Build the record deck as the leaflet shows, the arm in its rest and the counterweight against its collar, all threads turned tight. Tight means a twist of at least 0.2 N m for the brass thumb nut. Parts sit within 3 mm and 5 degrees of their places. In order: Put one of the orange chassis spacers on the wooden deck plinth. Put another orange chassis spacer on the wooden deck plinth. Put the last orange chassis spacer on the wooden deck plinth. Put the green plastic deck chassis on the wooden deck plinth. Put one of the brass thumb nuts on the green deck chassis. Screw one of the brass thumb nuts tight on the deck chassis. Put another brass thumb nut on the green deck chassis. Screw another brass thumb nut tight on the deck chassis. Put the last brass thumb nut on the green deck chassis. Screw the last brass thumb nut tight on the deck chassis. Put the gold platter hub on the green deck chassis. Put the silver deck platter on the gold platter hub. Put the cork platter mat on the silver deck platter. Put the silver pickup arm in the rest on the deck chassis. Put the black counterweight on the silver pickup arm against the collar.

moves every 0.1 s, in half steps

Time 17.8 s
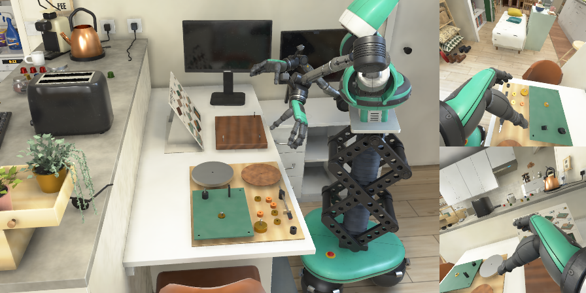C529 R545670713453543423412467535096t515488623i521606624m504606625r487607622l472604602e652715749 L550680592439576477454489588096t515512623i521394624m504394625r487393622l472396602e608600569

hold
B500501500
B499505500
B497511500
B496517500
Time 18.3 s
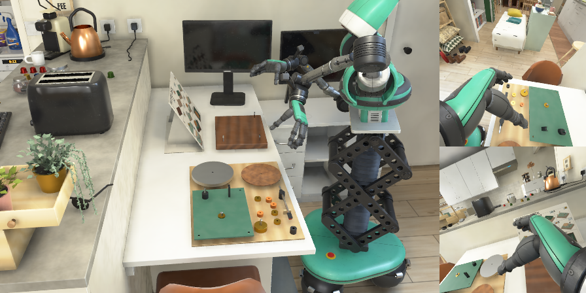C529 R545670712453542423412467535096t515488623i521606624m504606625r487607622l472604602e652715746 L550680591439575477454490588096t515512623i521394624m504394625r487393622l472396602e608600567

B495522500
B493526500
B492531500
B491535500
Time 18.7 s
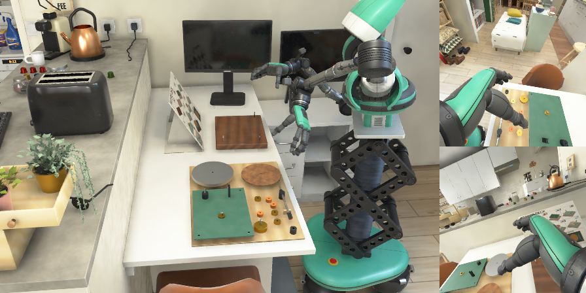C529 R545670700453543423412467535096t515488623i521606624m504606625r487607622l472604602e653715735 L550680579439575477454490588096t515512623i521394624m504394625r487393622l472396602e609600556

B490539500
B489542500
B489546500
B488548501
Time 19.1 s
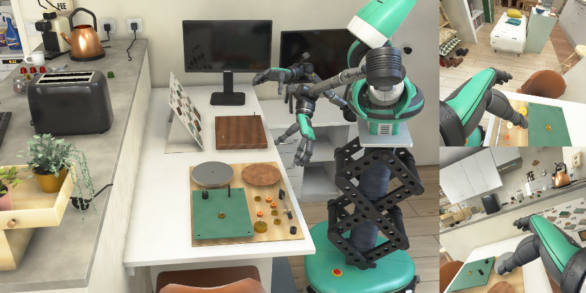C529 R546670681453543423412467535096t515488623i521606624m504606625r487607622l472604602e653715717 L551680561438575477454489588096t515512623i521394624m504394625r487393622l472396602e609600537

B487550501
B487551500
B487552500
B487551500
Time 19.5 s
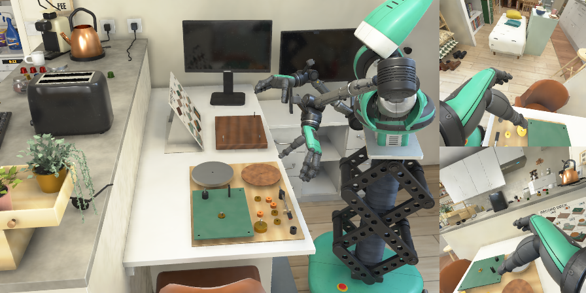C529 R546670659453543423412467535096t515488623i521606624m504606625r487607622l472604602e654715695 L551680538439575477454489588096t515512623i521394624m504394625r487393622l472396602e610600515

B487551500
B488550500
B488548500
B488545500
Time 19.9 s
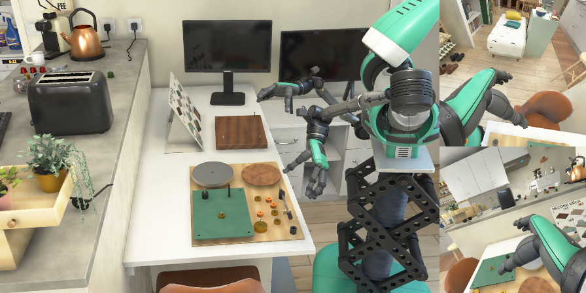C529 R547670637453543423412467535096t515488623i521606624m504606625r487607622l472604602e654715673 L552680516439576477454489588096t515512623i521394624m504394625r487393622l472396602e610600493

B489543500
B490539501
B491535501
B492531500
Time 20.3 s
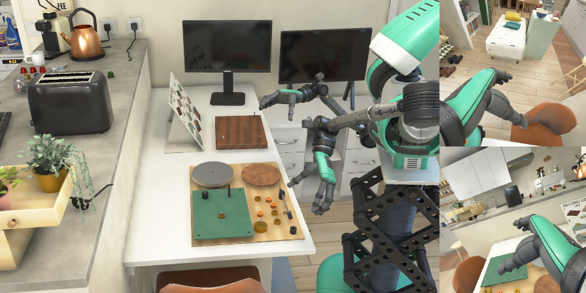C529 R547670619453543423412467535096t515488623i521606624m504606625r487607622l472604602e655715655 L553680498439576477454489588096t515512623i521394624m504394625r487393622l472396602e611600476

B494527500
B495522500
B496516500
B497510500
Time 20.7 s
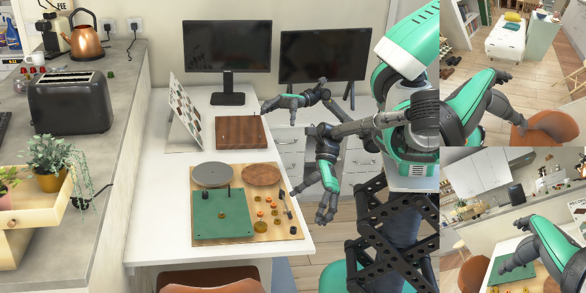C529 R547670609453543423412467535096t515488623i521606624m504606625r487607622l472604602e655715645 L552681488439576477454489588096t515512623i521394624m504394625r487393622l472396602e611600466

B499505500
hold
hold
hold
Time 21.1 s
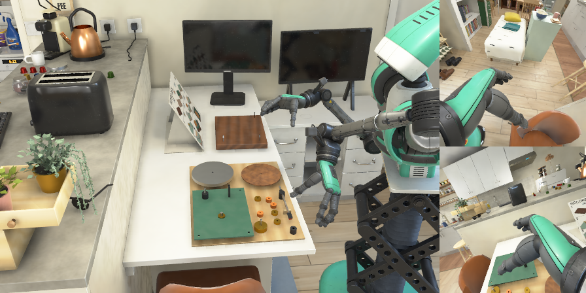C529 R547670608453543423412467535096t515488623i521606624m504606625r487607622l472604602e655715644 L553680488439576477454489588096t515512623i521394624m504394625r487393622l472396602e611600464

hold
hold
R500508500e503496536 L500506500e498510497
R498524501e507496580 L497524502499500498500e492538491
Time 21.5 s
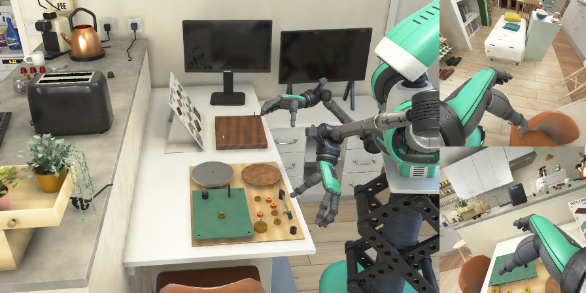C529 R547671608453543423412467535096t515488623i521606624m504606625r487607622l472604602e655715647 L553681487439575477454489588096t515512623i521394624m504394625r487393622l472396602e611601464

R498542501499500498500e506502597 L492546503500500496500e483556492
R498552501e505506588 L489564502499500494500e474558500
R497554499e506508574 L489574502499500494500e468554506
R501546497e500512557 L494568501499500494500e471552506
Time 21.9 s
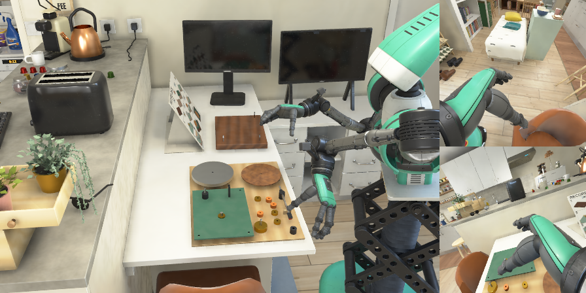C529 R547682608453543423412468535096t515488623i521606624m504606625r487607622l472604602e657715665 L551694488442578477454492588096t515512623i521394624m504394625r487393622l472396602e606612464

R503538498e496516547 L496560500499500494500e477548505
R504526500e489516542 L497546502e488544503
Re485506537 L498524501e500530500
R500498500501500502500
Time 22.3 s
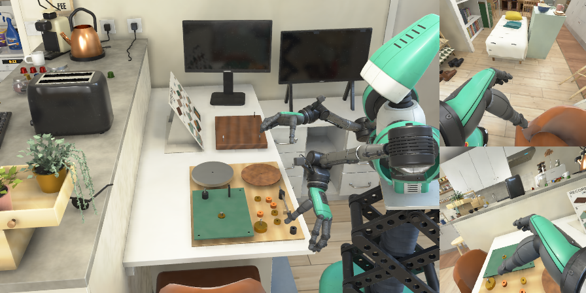C529 R547688608453543423412468535096t515488623i521606624m504606625r487607622l472604602e655718674 L550704488444579476454494588096t515512623i521394624m504394625r487393622l472396602e603621464

R502494499
L502500499
hold
hold
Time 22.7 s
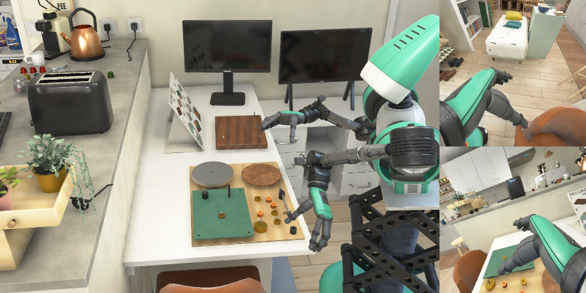C529 R548687608453543423413467535096t515488623i521606624m504606625r487607622l472604602e655718675 L550704488444579476454494588096t515512623i521394624m504394625r487393622l472396602e603621464

Ri499500500m500496500
Ri497500500m500476497r500484501l500495502
Ri496500500m501449480r500456492l502471507
Ri495500500m502444456r502437465l506442492
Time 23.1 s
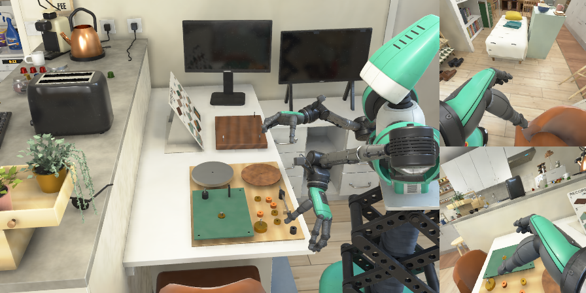C529 R547687608453543423412467535090t515488623i519606624m504581622r487589622l472596606e655718675 L550704488444579476454494588096t515512623i521394624m504394625r487393622l472396602e603621464

Rm502464456r503451448l507440464
Rm501486472r503476456l505465455
Rr501496478l501491465
Rm500499495
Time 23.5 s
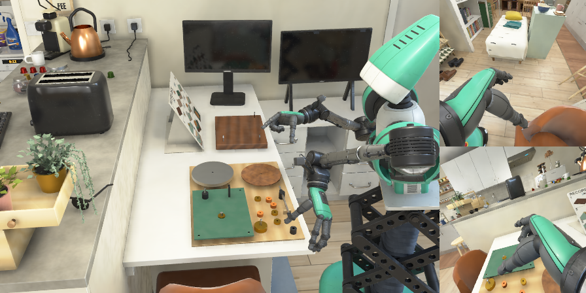C529 R547687608453543423412467535072t515488623i515605624m506544579r490539570l478539565e655718675 L550704488444579476454494588096t515512623i521394624m504394625r487393622l472396602e603621464

Rr500501496l500500494
hold
hold
hold
hold
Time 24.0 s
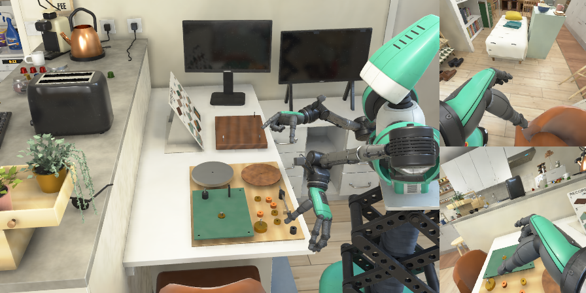C529 R547687608453543423412467535072t515488623i515605624m506544575r490540567l478539560e655718675 L550704488444579476454494588096t515512623i521394624m504394625r487393622l472396602e603621464

R502498496497498499500
R504494491492494498500
R505490485486492497500e494496506
R506486480481490495500e493496504
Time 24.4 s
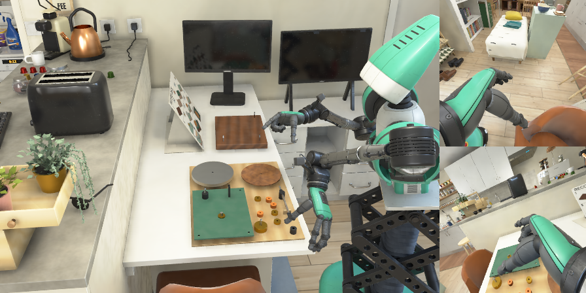C529 R548686605457538418410471534072t515488623i515605624m506544575r490540567l478539560e654718675 L550704488444579476454494588096t515512623i521394624m504394625r487393622l472396602e603621464

R510482475474488492500e492498503
R513476471469484491500e489498502
R515470467465482489500e487498501
R517464466458480486500e485498502
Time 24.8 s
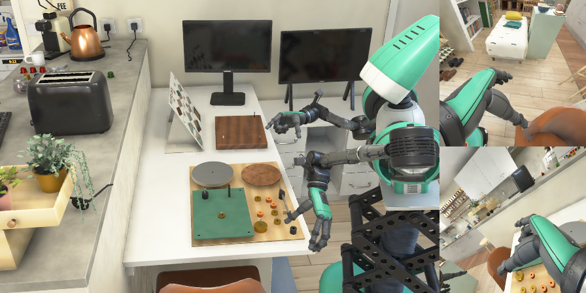C529 R551679598469519407405485528072t515488623i515605624m506544575r490540567l478539560e652717675 L550704488444579476454494588096t515512623i521394624m504394625r487393622l472396602e603622464

R518458468453476484500e485496502
R519454470448474480500e483496503
R518446472446474477500e480494503
R520442478441472473500e479496504
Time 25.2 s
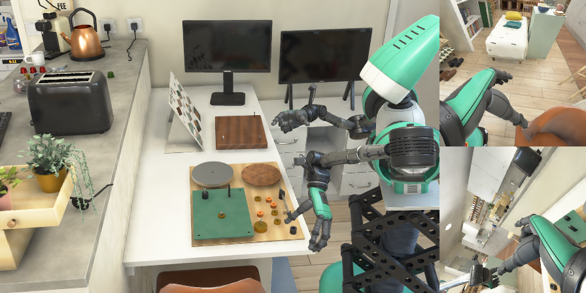C529 R556667592487484402401508512072t515488623i515605624m506544575r490540567l478539560e648717676 L550704488444579476454494588096t515512623i521394624m504394625r487393622l472396602e603621464

R517438485437470471500e479494504
R510438494434470466500e478494502
R506436501432468462500e476492503
R498438508430468456500e475492501
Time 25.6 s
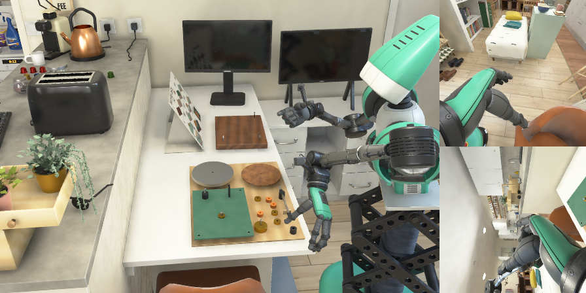C529 R558652592497440420407532480072t515488623i515605624m506544575r490540567l478539560e644715676 L550704488444579476454494588096t515512623i521394624m504394625r487393622l472396602e603622464

R489442516430466452500e475492501
R480450522430466447500e475492501
R475464527430466444500e482492504
R468476532432466439500
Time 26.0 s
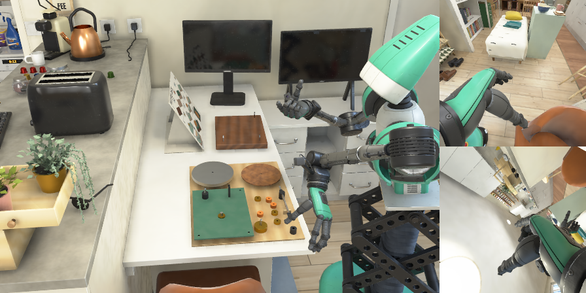C529 R553642598482411458433542439072t515488623i515605624m506544575r490540567l478539560e638713677 L550704488444579476454494588096t515512623i521394624m504394625r487393622l472396602e603622464

R462490533432468436500
R456502532433468433500
R451514528434468431500
R451526523437468428500e490486511
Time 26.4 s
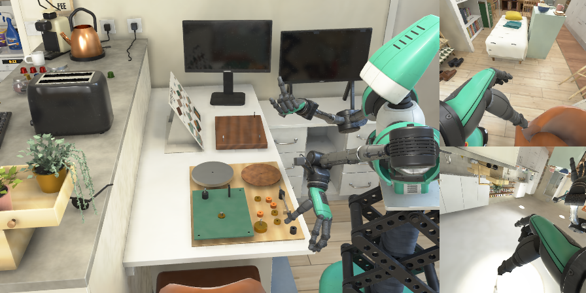C529 R541643606443418494469528409072t515488623i515605624m506544575r490540567l478539560e636711679 L550704488444579476454494588096t515512623i521394624m504394625r487393622l472396602e603622464

R452538518439470427500e491488508
R456548508439472425500e491488508
R462554500439472425500
R470562493444474424500
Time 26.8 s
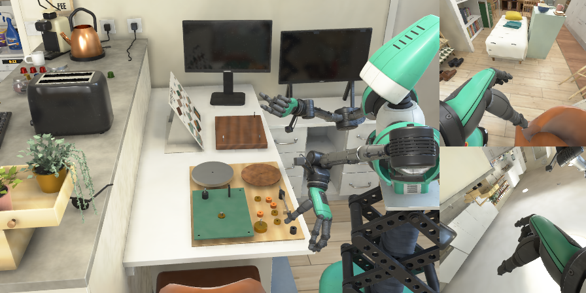C529 R531656608408461508495492400072t515488623i515605624m506544575r490540567l478539560e634709680 L550704488444579476454494588096t515512623i521394624m504394625r487393622l472396602e603622464

R478566488447476425500e494486509
R486576481447476422500e493492504
R492600465442478409500e489500497
R497628457435482395500e485508488
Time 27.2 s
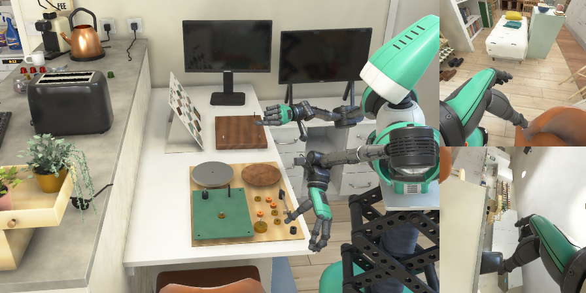C529 R528677602403524496492453412072t515488623i515605624m506544575r490540567l478539560e632707681 L550704488444579476454494588096t515512623i521394624m504394625r487393622l472396602e603622464

R497634462433494388500e485516479
R498626478438506388500
R501606490445514395500
R509590495452516403500
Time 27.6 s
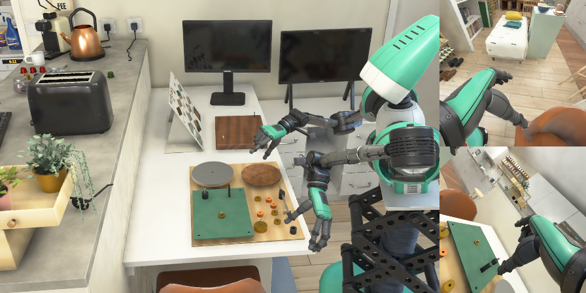C529 R530705597445580475444443440072t515488623i515605624m506544575r490540567l478539560e629711675 L550704488444579476454494588096t515512623i521394624m504394625r487393622l472396602e603622464

R517576494457516411500e488522470
R524562490462516420500e490522469
R528548488469514427500e491520470
R528536488474510436500e491514475
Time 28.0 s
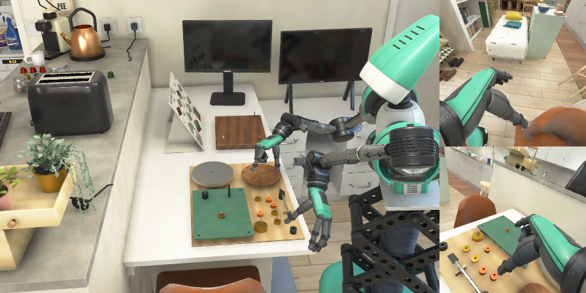C529 R537718594491589454412471461072t515488623i515605624m506544575r490540567l478539560e627716669 L550704488444579476454494588096t515512623i521394624m504394625r487393622l472396602e603622464

R526528489478508445500e495512480
R524522490482506455500e495510484
R521516492487504463500e496508486
R515510493493504474500
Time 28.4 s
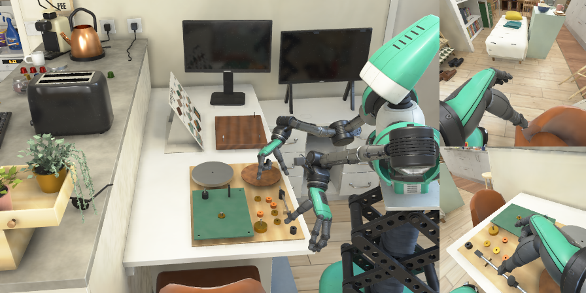C529 R543723592516581443406496468072t515488623i515605624m506544575r490540567l478539560e626718665 L550704488444579476454494588096t515512623i521394624m504394625r487393622l472396602e603622464

R510504494495502484500
R505502497497500492500
hold
hold
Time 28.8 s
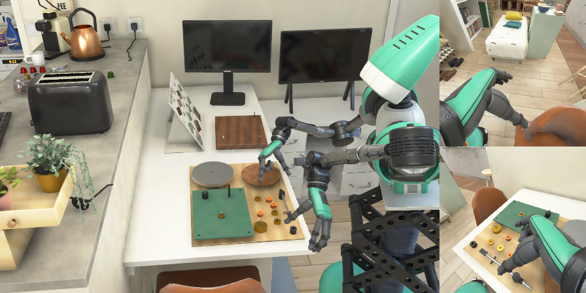C529 R544723591520579442405500468072t515488623i515605624m506544575r490540567l478539560e626719664 L550704488444579476454494588096t515512623i521394624m504394625r487393622l472396602e603621464

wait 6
R501500502t500501500i500495501
R501504502t500506502i500488502
R500508500t500511501i500483501
R500510500t500515501i500486501
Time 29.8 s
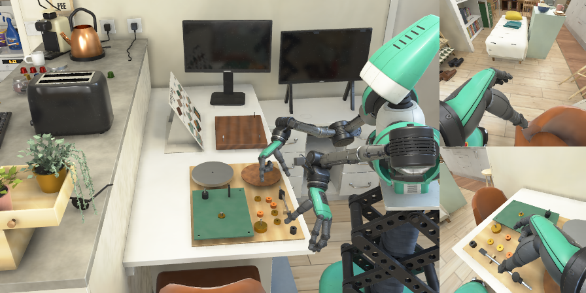C529 R544724591520579442405500468061t515493624i515594625m506544575r490540567l478539560e626719665 L550704488444579476454494588096t515512623i521394624m504394625r487393622l472396602e603621464

R500514500t500512500i500488500
R500516500t500510500i500488500
R500518500t500511500i500489500
R500520500t500512500i500494500
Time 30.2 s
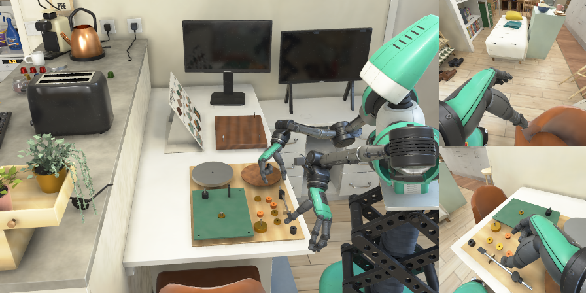C529 R544727591520579442405500468038t515508625i515578626m506544575r490540567l478539560e627719664 L550704488444579476454494588096t515512623i521394624m504394625r487393622l472396602e603621464

R501524502t500510500i500495500
R499526503t500499500i500498500
R498526501t500506499i501488498m500500498r500500498l501501499
R500524500t500501500i500498500m500500499r500500499l501500500
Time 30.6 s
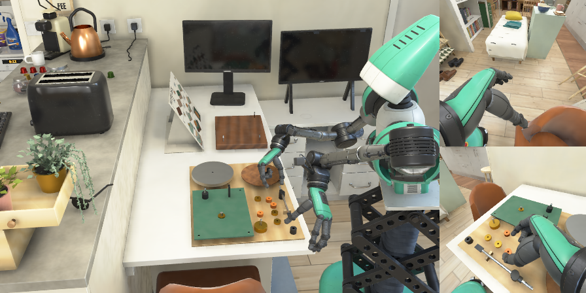C529 R544732592520579442405500468030t515515625i515575626m506544575r490540566l478539559e629720664 L550704488444579476454494588096t515512623i521394624m504394625r487393622l472396602e603621464

R500522500t500505500
R500520500t500505500i500498500
R502518499t500503500i500502500m500500501r500500501
R502518499
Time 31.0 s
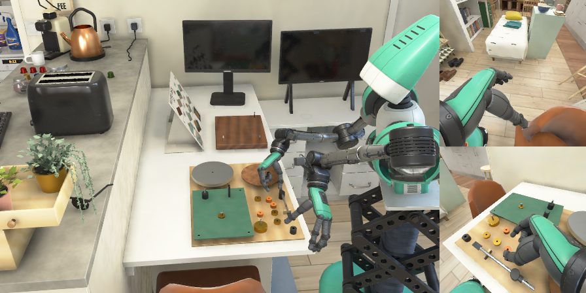C529 R544737591520579442405500468021t515521624i516570625m506544574r490540566l479539559e630721663 L550704488444579476454494588096t515512623i521394624m504394625r487393622l472396602e603621464

R500516500i499503500
R499512498
R501508497
R502504499
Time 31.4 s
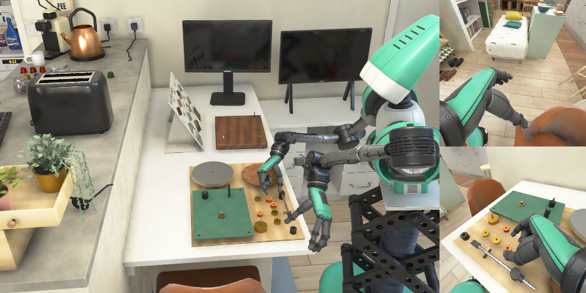C529 R544740591520579442405500468022t515521624i515573625m506544574r490540566l479539560e631722663 L550704488444579476454494588096t515512623i521394624m504394625r487393622l472396602e603621464

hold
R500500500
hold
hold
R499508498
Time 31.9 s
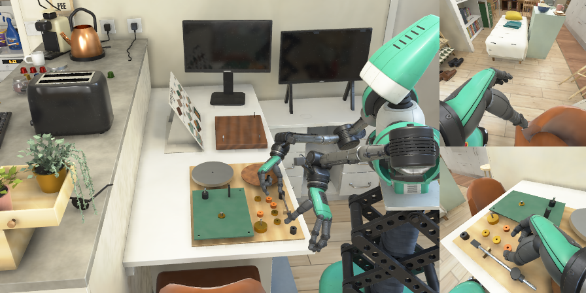C529 R544740591520579442405500468022t515521624i515573625m506544574r490540566l479539560e631722663 L550704488444579476454494588096t515512623i521394624m504394625r487393622l472396602e603621464

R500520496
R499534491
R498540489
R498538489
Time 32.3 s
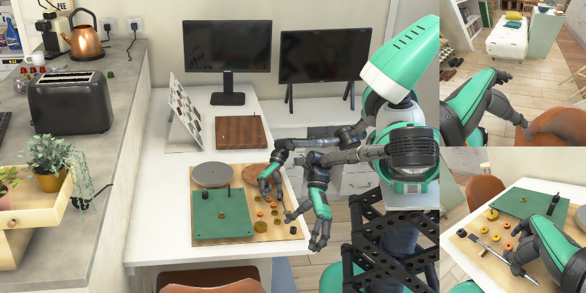C529 R543748589520579442405500468022t515521624i515573625m506544574r490540566l479539560e632723661 L550704488444579476454494588096t515512623i521394624m504394625r487393622l472396602e603621464

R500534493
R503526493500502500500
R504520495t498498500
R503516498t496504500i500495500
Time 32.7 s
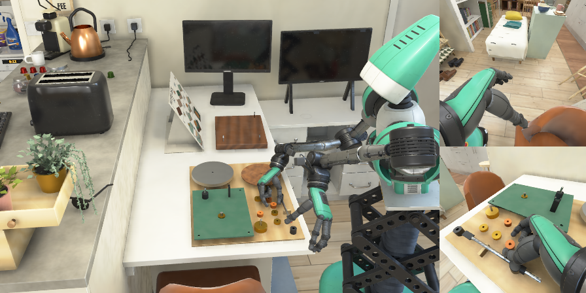C529 R543752588520579442405500469019t519524624i515573625m506544574r490540566l479539560e633724659 L550704488444579476454494588096t515512623i521394624m504394625r487393622l472396602e603621464

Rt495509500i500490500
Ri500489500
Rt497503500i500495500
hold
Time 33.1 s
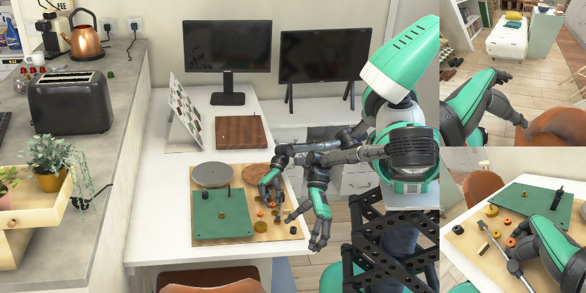C529 R544753588520579442405500469010t515530625i515566626m506544574r490540566l479539560e633725659 L550704488444579476454494588096t515512623i521394624m504394625r487393622l472396602e603621464

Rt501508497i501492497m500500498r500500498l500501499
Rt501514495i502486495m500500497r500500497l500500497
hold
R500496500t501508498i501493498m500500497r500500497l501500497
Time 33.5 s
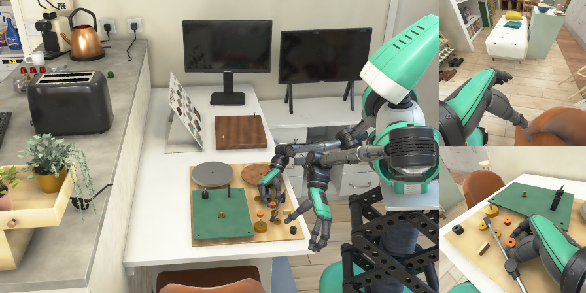C529 R544753588520579442405500469008t516531624i515564625m506544572r491540564l479539557e633725659 L550704488444579476454494588096t515512623i521394624m504394625r487393622l472396602e603621464

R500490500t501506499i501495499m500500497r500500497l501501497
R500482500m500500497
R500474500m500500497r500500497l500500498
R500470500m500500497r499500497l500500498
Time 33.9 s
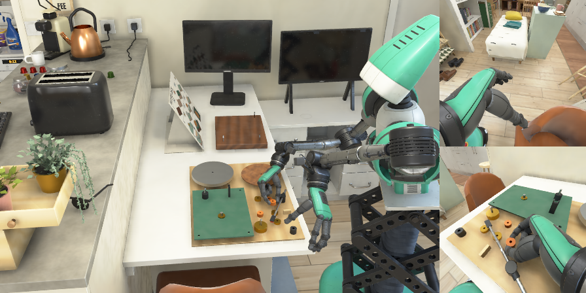C529 R544749588519579442405500469009t516531624i515565625m506544568r491540560l479540554e633724660 L550704488444579476454494588096t515512623i521394624m504394625r487393622l472396602e603621464

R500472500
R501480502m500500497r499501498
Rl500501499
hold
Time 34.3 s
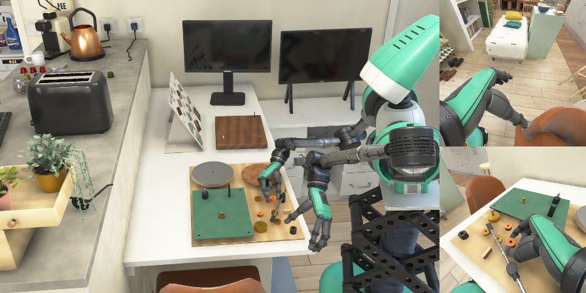C529 R544745588519579442405500469009t516531624i515565625m506544565r490541558l478541552e632724661 L550704488444579476454494588096t515512623i521394624m504394625r487393622l472396602e603621464

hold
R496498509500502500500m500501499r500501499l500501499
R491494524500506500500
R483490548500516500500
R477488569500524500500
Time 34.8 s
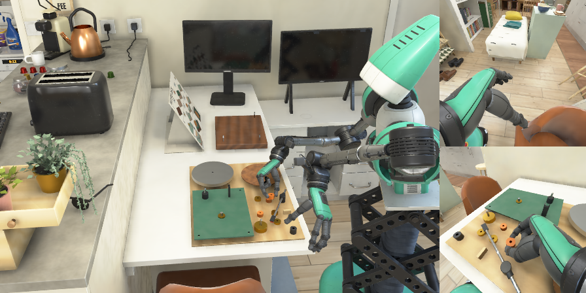C529 R542744593516579441403500474009t516531624i515565625m506545564r490542557l478542551e633723662 L550704488444579476454494588096t515512623i521394624m504394625r487393622l472396602e603621464

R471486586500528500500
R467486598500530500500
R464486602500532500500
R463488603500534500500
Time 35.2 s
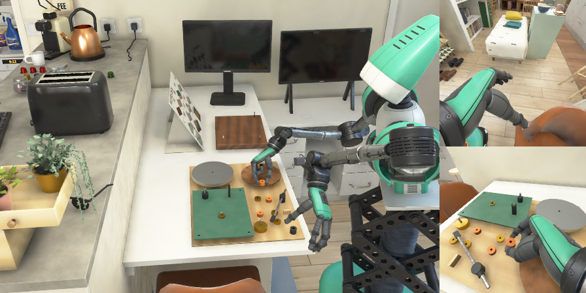C529 R534741613503579439400500496009t516531624i515565625m506545564r490542557l478542551e637721668 L550704488444579476454494588096t515512623i521394624m504394625r487393622l472396602e603621464

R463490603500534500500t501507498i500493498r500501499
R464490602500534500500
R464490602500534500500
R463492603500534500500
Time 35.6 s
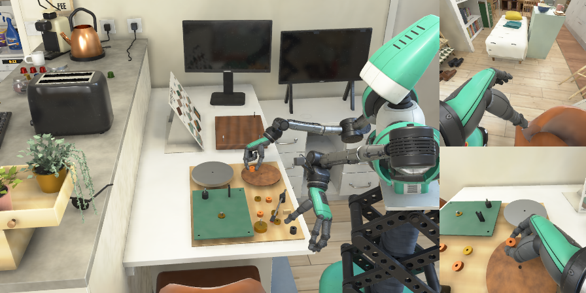C529 R526739635487579439402500521009t516531624i515565625m506545564r490542556l478542551e639718672 L550704488444579476454494588096t515512623i521394624m504394625r487393622l472396602e603621464

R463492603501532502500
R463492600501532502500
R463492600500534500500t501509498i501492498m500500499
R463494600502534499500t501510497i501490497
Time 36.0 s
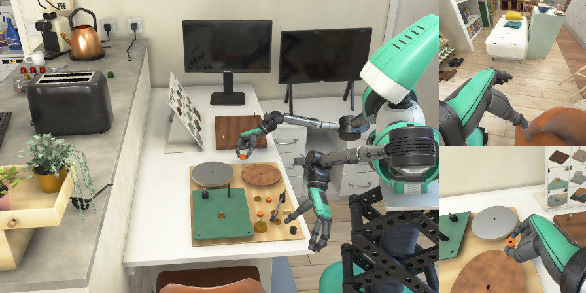C529 R518737658473578444410500544009t517531624i515565625m506545564r490542556l478542551e637716674 L550704488444579476454494588096t515512623i521394624m504394625r487393622l472396602e603621464

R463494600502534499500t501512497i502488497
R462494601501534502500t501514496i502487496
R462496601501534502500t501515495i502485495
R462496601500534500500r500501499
